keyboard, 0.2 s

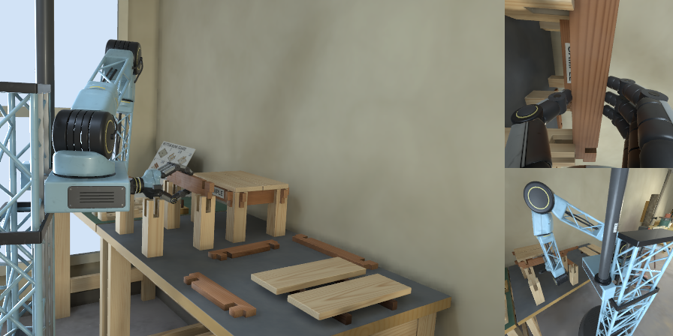R -246 341 1850, 84 -2 54, -2 -100 -1, 54, tips 0 -40 175, 30 37 178, 0 37 178, -30 37 178. Base. Camera 565, 1 15 99, 100 -5 0

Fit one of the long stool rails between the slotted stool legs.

> f6 s1 x15
